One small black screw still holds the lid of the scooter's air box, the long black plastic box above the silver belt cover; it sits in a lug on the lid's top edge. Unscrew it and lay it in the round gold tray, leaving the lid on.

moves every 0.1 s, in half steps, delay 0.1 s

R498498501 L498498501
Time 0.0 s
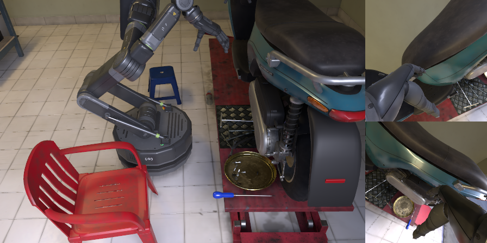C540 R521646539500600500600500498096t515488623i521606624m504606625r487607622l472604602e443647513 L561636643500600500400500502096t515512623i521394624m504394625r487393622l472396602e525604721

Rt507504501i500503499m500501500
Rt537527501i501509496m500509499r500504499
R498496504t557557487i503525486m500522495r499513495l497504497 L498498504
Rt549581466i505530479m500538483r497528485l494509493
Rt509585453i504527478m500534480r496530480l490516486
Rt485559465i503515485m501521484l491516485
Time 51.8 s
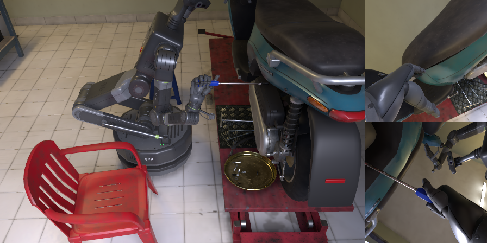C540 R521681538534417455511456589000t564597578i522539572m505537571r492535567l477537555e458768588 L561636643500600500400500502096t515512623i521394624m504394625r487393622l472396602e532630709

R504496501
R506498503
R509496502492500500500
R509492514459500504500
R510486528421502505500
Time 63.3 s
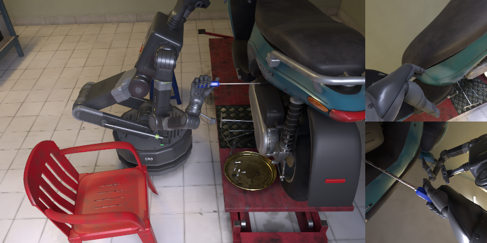C540 R522679540535407485511489599000t563597577i525540573m506538572r490535566l477537553e458765572 L561636643500600500400500502096t515512623i521394624m504394625r487393622l472396602e532630709

R504496544387500509500l499500504e496426357
R505504545390500509500l500501502e497416371
R505512542390500509500l501502499e496410387
R505518537390502509500e477396394
R503526532387502509500e462380402
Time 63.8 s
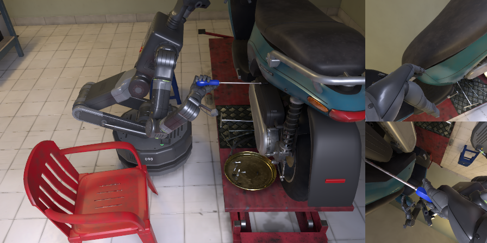C540 R522680553537432563511571570000t563597577i525540573m506538572r490535566l476537557e458748540 L561636643500600500400500502096t515512623i521394624m504394625r487393622l472396602e532630710

R504532528389500511500l500500497e454372416
R503534521389500511500l500501495e461370433
R502538515389500511500l500501495e471374445
R502540507389500511500l500502496e483384456
R501540499390500509500l500501499e499396465
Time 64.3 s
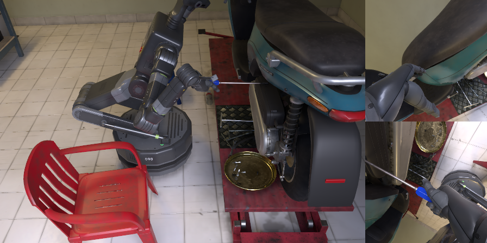C540 R522691560538510592509599485000t563597577i525540573m506538572r490535565l476537552e450720521 L561635643500600500400500502096t515512623i521394624m504394625r487393622l472396602e532630710

R501538490389500511500l501500502e518404468
R501534484397500510500e535422472
R501520487430500507500e529452480
hold
Rl499499503
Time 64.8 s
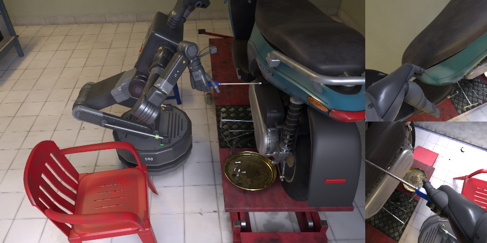C540 R522703557537575554507556417000t563597577i525540573m506538572r490535565l477538553e453700514 L561636643500600500400500502096t515512623i521394624m504394625r487393622l472396602e532631709

Rl498499504
Rl498499504
R499496501
R490498502l500501500
R488490508524500500500l502502497e472508510
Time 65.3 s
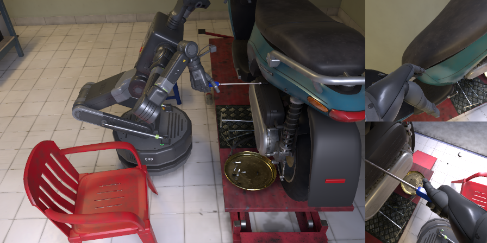C540 R522703556537577552507553416000t563597577i525540573m506538572r490535565l475536557e454700514 L561636643500600500400500502096t515512623i521394624m504394625r487393622l472396602e532631709

R490474515569500495500e434518526
R495458514606500490500l501500498e421534537
R498452509621500487500l500500498e431550541
R499452501624498487500l500501497
R498452493625498486500e461570543
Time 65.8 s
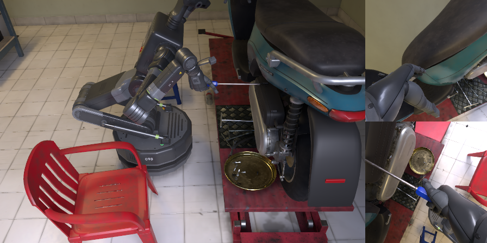C540 R520696560537535586508591459000t563597577i525541573m506538572r490535565l476537555e441706519 L561636643500600500400500502096t515512623i521394624m504394625r487393622l472396602e532631709

R495454485624500484500r499502495e469574547
R494460476624502484500l501501500e482588553
R495468469624502487500e508626569
R497474465624500487500e545666594
R495482463625498486500e577686630
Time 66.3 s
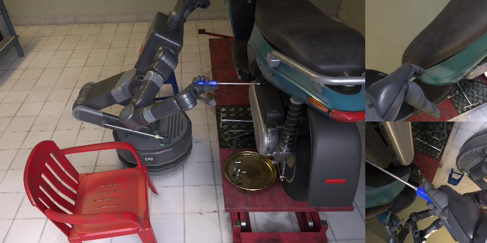C540 R520682555537442572513580558000t563597577i525541573m506538572r489535565l477538553e434726531 L561636643500600500400500502096t515512623i521394624m504394625r487393622l472396602e532631710

R492490464624500484500l499499502e599680669
R494496465620500486500l498498503e605648695
R494504465621500487500l498498504e598608711
R496508472599500489500i501502496e571562673
R495506485556500494500l500501501e537526600
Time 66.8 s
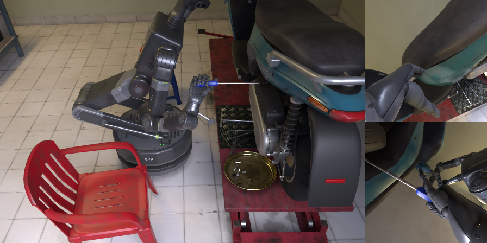C540 R520679542533407485514489598000t563597577i525540573m506538572r489535565l475536556e453765572 L561636643500600500400500502096t515512623i521394624m504394625r487393622l472396602e532630710

Rl502503498
hold
Rl501501498
R499498501l500500497
Rl500500496
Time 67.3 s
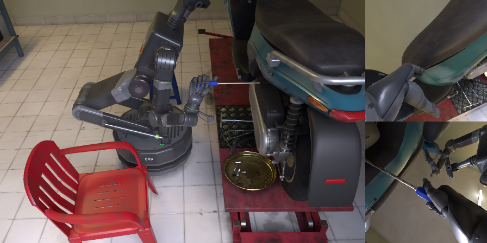C540 R520681539533413463514465593000t563597577i525540573m506538572r489535565l476537556e456768585 L561636643500600500400500502096t515512623i521394624m504394625r487393622l472396602e532630709

R499500499l500500496
Rl500501497
Rl500501500
R501496501
R506496503
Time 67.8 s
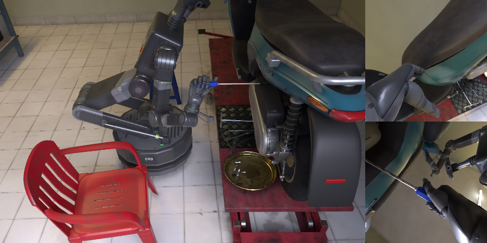C540 R520681538533413463514466593000t563597577i525540573m506538572r489535565l476538551e456768585 L561636643500600500400500502096t515512623i521394624m504394625r487393622l472396602e532630709

R510496501
R509496502493500499500l500499504
R506492514460500502500l500499506
R504488525422502506500l500500507
R505488534396502509500l500501506
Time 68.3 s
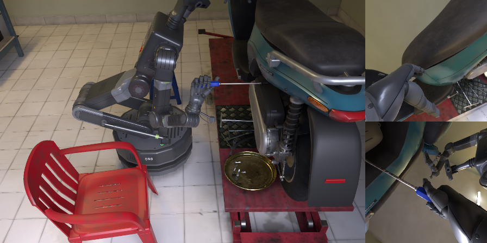C540 R521681540533410470514473595000t563597577i525540573m506538572r489535565l476536555e457767581 L561636643500600500400500502096t515512623i521394624m504394625r487393622l472396602e532630709

R505492537390502509500l501502501e494442347
R506500538389500508500l501502496e497430356
R505506537390500509500e500422371
R505512534390500509500l499501494e499414381
R505518531387502509500l498500493e485400390
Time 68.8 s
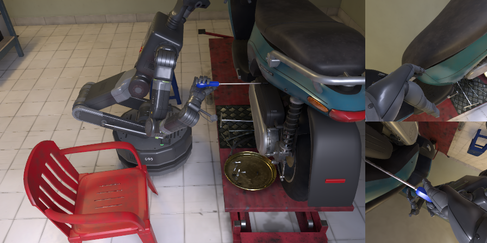C540 R521681551535420550514557581000t563597577i525540573m506538572r489535565l477537557e456754547 L561636643500600500400500502096t515512623i521394624m504394625r487393622l472396602e532631709

R504524525389502508500e463382400
R504528522387500509500l499501496e450368412
R504530517387500509500l501501500e455366427
R502532510389500511500l502501504e468374442
R501534501389500511500e479378454
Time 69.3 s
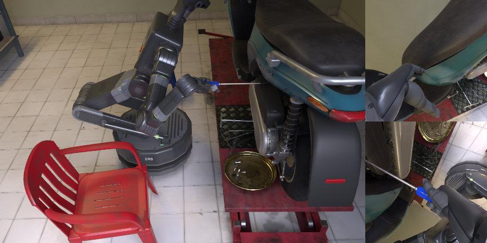C540 R521690558536492593512599504000t563597577i525540573m506538572r489535564l475537550e450726524 L561635643500600500400500502096t515512623i521394624m504394625r487393622l472396602e532631709

R501534496389500511500l500500504e492388464
R502530489390500509500l500500504e505396470
R501528484396500509500l500500504e517406475
R502516489431500505500e515440484
R503506494468500503500
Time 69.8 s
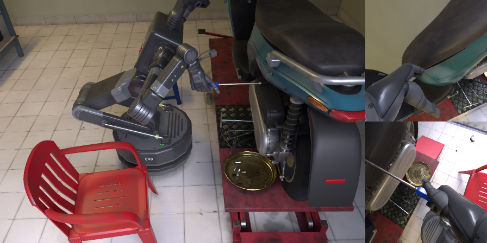C540 R521701556536569563510564424000t563597577i525540573m506538572r489535565l476537556e448701516 L561636643500600500400500502096t515512623i521394624m504394625r487393622l472396602e532630710

Rl500501499
hold
R503496503
hold
hold
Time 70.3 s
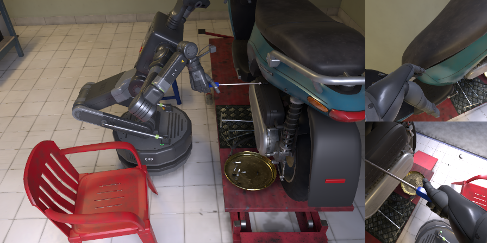C540 R521703554536577553510553416000t563597577i525540573m506538572r489535565l476537556e450698515 L561636643500600500400500502096t515512623i521394624m504394625r487393622l472396602e532631709

R496498502
R489496503508500500500e482498508
R488484511545500497500e451514518
R490470518589500494500
R497460516617500489500
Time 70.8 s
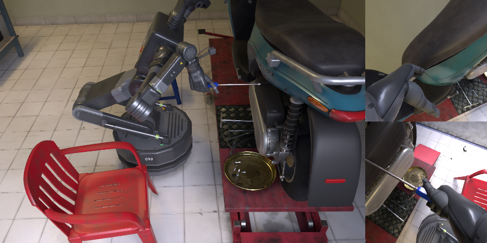C540 R520701556535567566510567427000t563597577i525541573m506538572r489535565l476537556e446699516 L561636643500600500400500502096t515512623i521394624m504394625r487393622l472396602e532631710

R499456510625500486500
R500456500627500487500
R497456495627500487500e468566541
R496458486627500487500e474570544
R496462478622502486500e493600553
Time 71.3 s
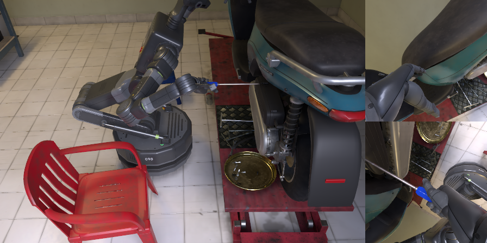C540 R520688558536476590512597521000t563597577i525541573m506538572r489535565l476537556e433712525 L561636643500600500400500502096t515512623i521394624m504394625r487393622l472396602e532631710

R496470472617502489500e521634567
R496476472608500490500e556670590
R497484470608498490500e589688628
R495488466615500488500e610680668
R495496463620500486500e612646696
